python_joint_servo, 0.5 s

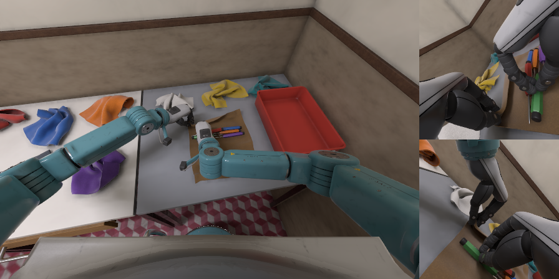R joints 53 13 -89 96 -17 -78 85, 500 26 26, 43 1 -91, 90 14 42, 0, tips 15 42 124, 21 53 125, 4 54 125. L joints 47 34 -61 90 42 -29 9, 565 83 31, 26 -23 -94, -70 63 -35, 0, tips 16 -40 125, 23 -53 126, 4 -49 126. Torso joints 293. Base. Head 0 57. Camera 144 0 554, 54 0 -84, 0 -100 0
right.servo_j([0.919, 0.223, -1.555, 1.684, -0.300, -1.370, 1.483])
right.gripper.move(0.000)
right.move_thumb(0.015, 0.042, 0.124)
right.move_index(0.021, 0.053, 0.125)
right.move_middle(0.004, 0.054, 0.125)
left.servo_j([0.819, 0.598, -1.058, 1.575, 0.734, -0.508, 0.159])
left.gripper.move(0.000)
left.move_thumb(0.016, -0.040, 0.125)
left.move_index(0.023, -0.053, 0.126)
left.move_middle(0.004, -0.049, 0.126)
torso.move(0.293)
base.move(0.000, 0.000, 0.000)
head.move(-0.001, 1.000)

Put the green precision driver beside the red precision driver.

right.servo_j([0.944, 0.242, -1.552, 1.743, -0.271, -1.401, 1.468])
right.gripper.move(0.011)
right.move_thumb(0.015, 0.033, 0.124)
right.move_index(0.021, 0.060, 0.125)
right.move_middle(0.004, 0.062, 0.125)
left.servo_j([0.809, 0.595, -1.047, 1.581, 0.713, -0.516, 0.174])
left.move_thumb(0.016, -0.055, 0.120)
left.move_index(0.020, -0.040, 0.121)
left.move_middle(0.005, -0.044, 0.124)
